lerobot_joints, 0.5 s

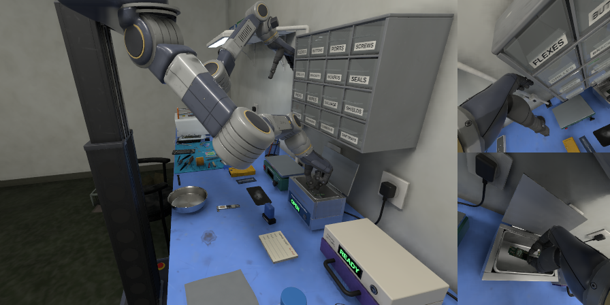R joints 45 52 -100 84 18 -66 76, 539 -193 863, -3 1 -100, 95 -32 -3, 0, tips 15 36 124, 18 54 125, 6 45 63, -10 42 56, -22 42 51. L joints -54 74 48 96 -56 -98 -23, 533 83 1205, 0 0 -100, -100 0 0, 96, tips 15 12 123, 21 -106 124, 4 -106 125, -13 -107 122, -28 -104 102. Torso joints 684. Camera 133 -798 1259, 17 91 -37, 98 -20 -3
{"right_j1.pos": 45.3, "right_j2.pos": 52.4, "right_j3.pos": -100.0, "right_j4.pos": 83.6, "right_j5.pos": 17.8, "right_j6.pos": -65.8, "right_j7.pos": 75.5, "right_grip.pos": 0, "right_thumb_x.pos": 14.6, "right_thumb_y.pos": 36.1, "right_thumb_z.pos": 124.4, "right_index_x.pos": 18.0, "right_index_y.pos": 54.2, "right_index_z.pos": 125.4, "right_middle_x.pos": 6.3, "right_middle_y.pos": 44.7, "right_middle_z.pos": 63.0, "right_ring_x.pos": -10.0, "right_ring_y.pos": 42.4, "right_ring_z.pos": 55.9, "right_little_x.pos": -21.9, "right_little_y.pos": 42.2, "right_little_z.pos": 50.9, "left_j1.pos": -53.8, "left_j2.pos": 74.1, "left_j3.pos": 48.4, "left_j4.pos": 96.3, "left_j5.pos": -56.4, "left_j6.pos": -98.2, "left_j7.pos": -22.5, "left_grip.pos": 100, "left_thumb_x.pos": 15.1, "left_thumb_y.pos": 12.0, "left_thumb_z.pos": 123.1, "left_index_x.pos": 21.1, "left_index_y.pos": -105.7, "left_index_z.pos": 124.2, "left_middle_x.pos": 4.0, "left_middle_y.pos": -106.2, "left_middle_z.pos": 125.3, "left_ring_x.pos": -12.5, "left_ring_y.pos": -106.9, "left_ring_z.pos": 121.5, "left_little_x.pos": -28.1, "left_little_y.pos": -104.4, "left_little_z.pos": 102.2, "t1.pos": 684.3}

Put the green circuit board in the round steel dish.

{"right_j1.pos": 47.9, "right_j2.pos": 56.5, "right_j3.pos": -98.9, "right_j4.pos": 89.8, "right_j5.pos": 23.1, "right_j6.pos": -67.8, "right_j7.pos": 70.4, "right_grip.pos": 0, "right_thumb_x.pos": 17.5, "right_thumb_y.pos": 59.7, "right_thumb_z.pos": 114.5, "right_index_x.pos": 19.9, "right_index_y.pos": 33.5, "right_index_z.pos": 115.7, "right_middle_x.pos": 6.3, "right_middle_y.pos": 44.7, "right_middle_z.pos": 62.9, "right_ring_x.pos": -10.4, "right_ring_y.pos": 41.9, "right_ring_z.pos": 56.5, "right_little_x.pos": -21.6, "right_little_y.pos": 42.2, "right_little_z.pos": 50.7, "left_j1.pos": -53.7, "left_j2.pos": 74.2, "left_j3.pos": 48.4, "left_j4.pos": 96.2, "left_j5.pos": -56.4, "left_j6.pos": -98.2, "left_j7.pos": -22.5, "left_grip.pos": 100, "left_thumb_x.pos": 15.1, "left_thumb_y.pos": 12.0, "left_thumb_z.pos": 123.1, "left_index_x.pos": 21.1, "left_index_y.pos": -105.7, "left_index_z.pos": 124.2, "left_middle_x.pos": 4.0, "left_middle_y.pos": -106.2, "left_middle_z.pos": 125.3, "left_ring_x.pos": -12.5, "left_ring_y.pos": -106.9, "left_ring_z.pos": 121.5, "left_little_x.pos": -28.1, "left_little_y.pos": -104.4, "left_little_z.pos": 102.2, "t1.pos": 683.5}
